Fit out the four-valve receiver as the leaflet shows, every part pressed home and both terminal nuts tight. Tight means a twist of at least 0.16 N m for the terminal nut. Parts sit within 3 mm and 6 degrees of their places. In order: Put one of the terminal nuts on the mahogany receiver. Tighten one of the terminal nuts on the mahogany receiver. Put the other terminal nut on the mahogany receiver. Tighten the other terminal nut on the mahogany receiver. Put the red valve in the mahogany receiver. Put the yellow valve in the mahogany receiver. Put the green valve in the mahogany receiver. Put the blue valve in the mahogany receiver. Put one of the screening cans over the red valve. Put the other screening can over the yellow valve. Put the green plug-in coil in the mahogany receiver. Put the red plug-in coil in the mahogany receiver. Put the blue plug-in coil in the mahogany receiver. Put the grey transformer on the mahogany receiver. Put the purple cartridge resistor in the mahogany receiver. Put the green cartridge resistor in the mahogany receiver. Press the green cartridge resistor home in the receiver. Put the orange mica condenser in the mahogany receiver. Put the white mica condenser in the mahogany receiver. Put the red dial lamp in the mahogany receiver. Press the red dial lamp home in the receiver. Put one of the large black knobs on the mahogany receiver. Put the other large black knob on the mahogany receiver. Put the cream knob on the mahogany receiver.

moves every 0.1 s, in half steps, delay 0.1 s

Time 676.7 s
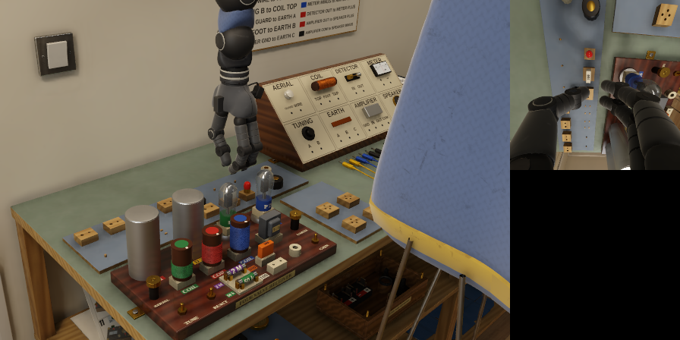C526 R491637534501600498568498427017t500479676i515519678m485519678e573492576

R496528507
hold
hold
hold
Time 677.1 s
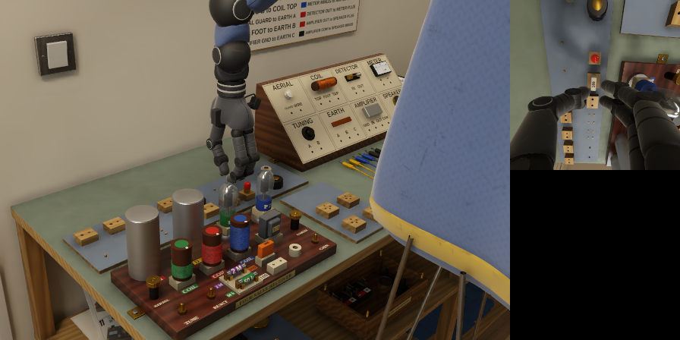C526 R490643536501600500568499426017t500479676i515519678m485519678e570496576

hold
hold
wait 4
R500522497500498500500t500497500i500503500m500503500
R498544499500496500500
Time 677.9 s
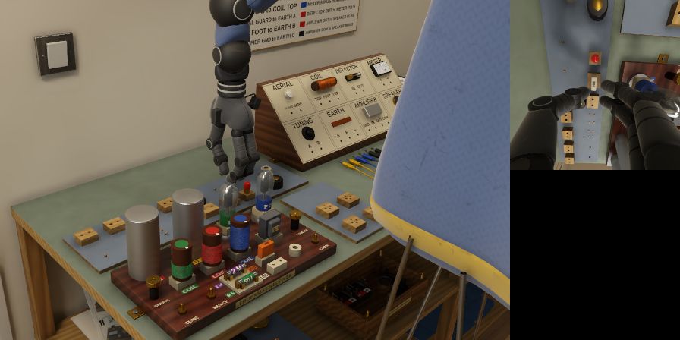C526 R490643536500600500568500426017t500479676i515519678m485519678e570496576

R501552498t500498500
R498544499
R500524497
hold
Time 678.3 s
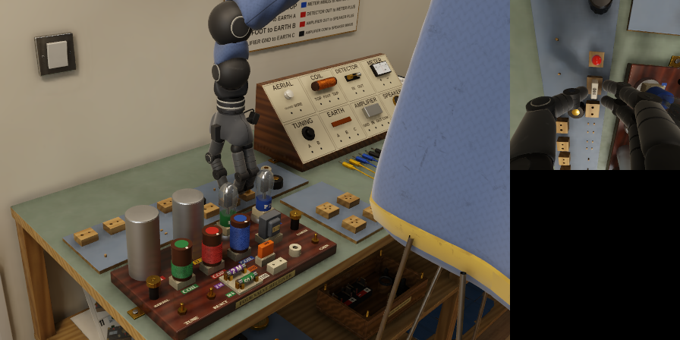C526 R490653537501600500569499428023t500476676i515522678m485522678e568504575

hold
hold
R500498497t500504500i500496500m500496500
Ri500495500
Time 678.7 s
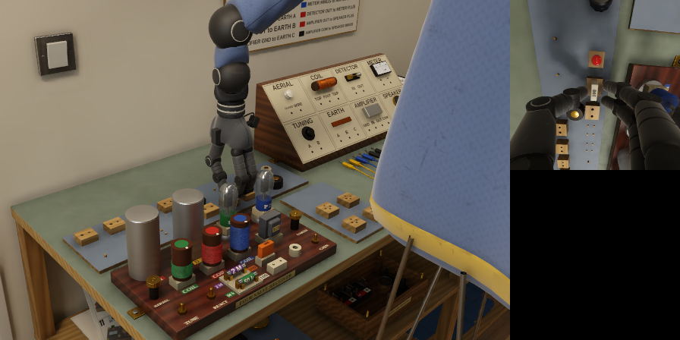C526 R490654537500600500569500428023t500476676i515522678m485522678e569504575

Rt500505500m500496500
Rt500504500i500495500m500496500
Rt500504500i500495500m500496500
Rt500504500i500495500m500496500
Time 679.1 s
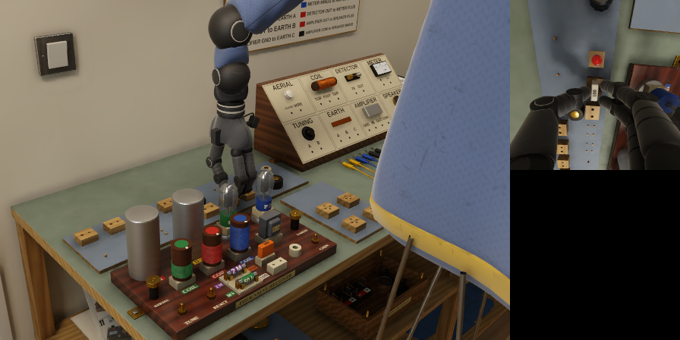C526 R490654537500600500569500428012t500482676i515517678m485517678e568504575

Rt500499500i500495500m500495500
Rt500503499i500498499m500498499
Rt500508497i500495498m500496498
Rt500514495i500493497m500494497
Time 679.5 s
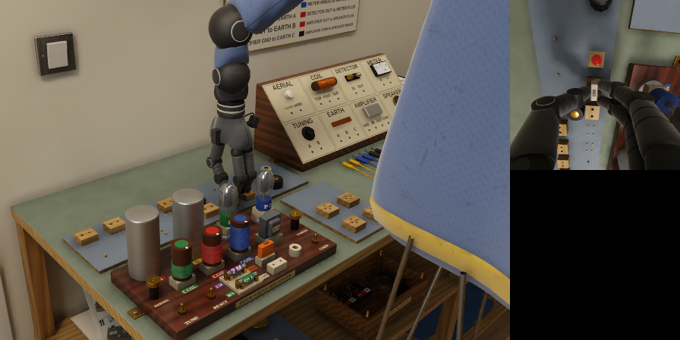C526 R490654537500600500569500428009t500482677i515513678m485514678e568504575

Rt500513494i500492496m500492496
R500492497t500513495i500490496m500490497
R500488497
R500484497t500512495
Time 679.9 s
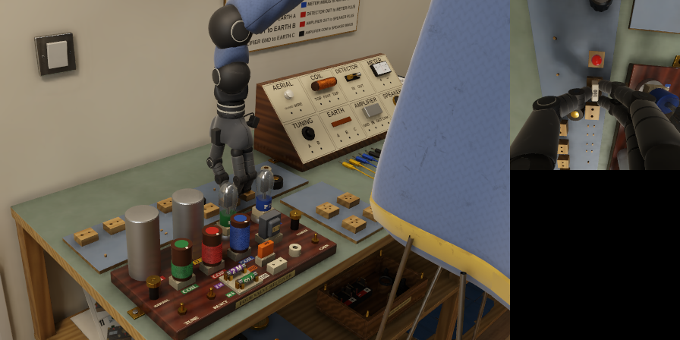C526 R490654537500600500569500428006t500485676i515514678m485515678e569504575

R501482496m500490496
R501480496
R500480497
R500480497
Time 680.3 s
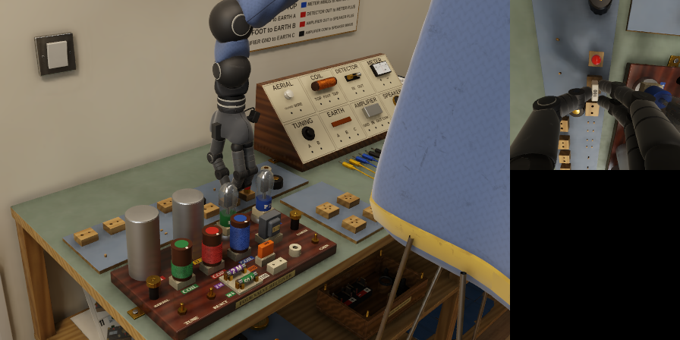C526 R490650536500600500569500428006t500485676i515514678m485514678e569502576

R500482497
R500488497
hold
hold
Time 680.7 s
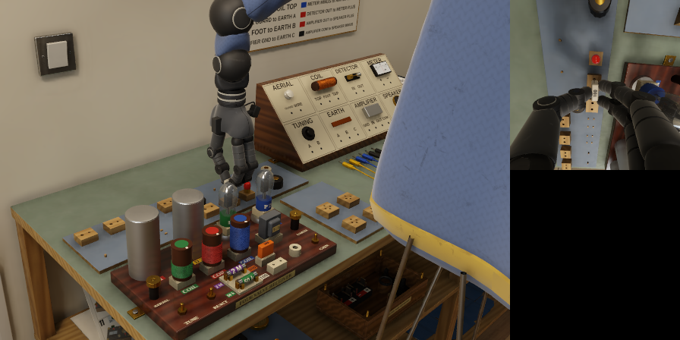C526 R490647536500600500569500428006t500485676i515514678m485514678e570500576

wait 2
R502476491
R505452481
R511426468e510454501
R516410456e513442500
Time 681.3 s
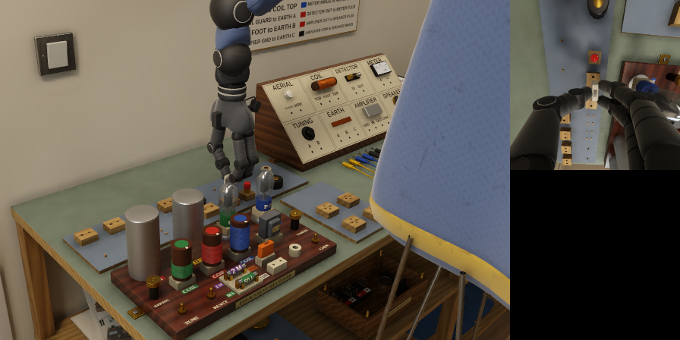C526 R491643535500600500569500428006t500485676i515514678m485514678e571497576

R518398447498500499500e514438499
R523396438e515438497
R530416424e505452494
R534444406497502497500e494470492
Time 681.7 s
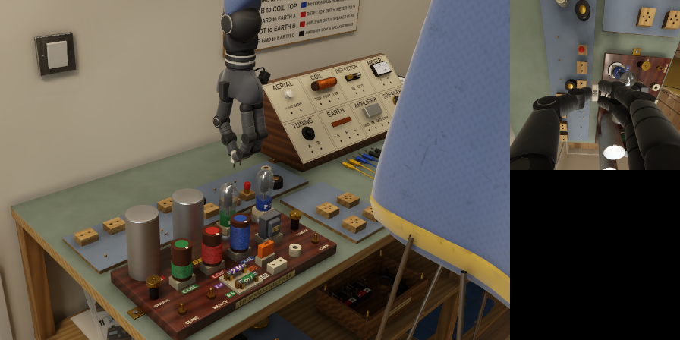C526 R495622524499600500569500427006t500485676i515514678m485514678e574483576

R538478393e475494489
R540504384495500496500e461516488
R541528386495500496500e452536486
R540544390e448550487
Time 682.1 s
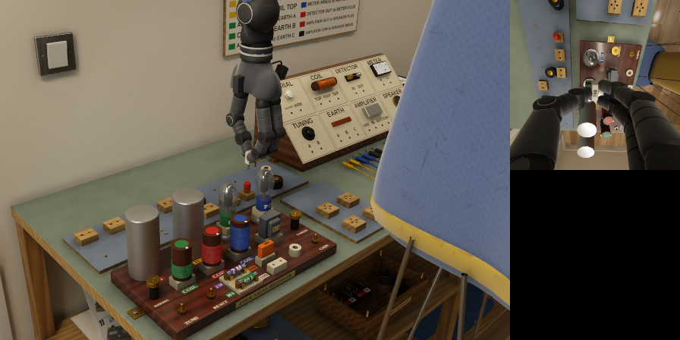C526 R503616503500600498568498427006t500485676i515514678m485514678e568481573

R539558397496502499500e446562483
R536566405
R532574415
R524572431
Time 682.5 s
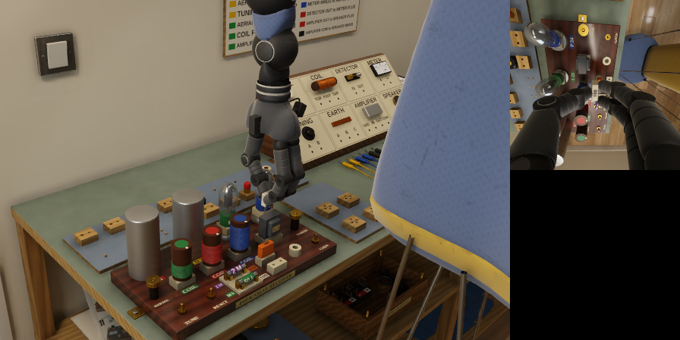C526 R511628481501600496567496426006t500485676i515514678m485514678e555493568

R516562456497500500500
R508548478e496544499
R504524493
R501506496
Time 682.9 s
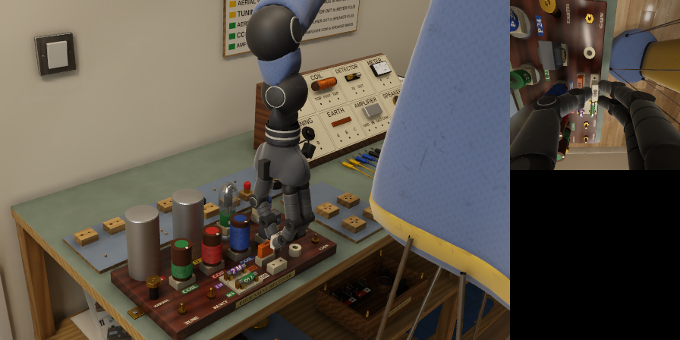C526 R514642471501600495567495426006t500485676i515514678m485514678e547507564

hold
hold
hold
hold
hold
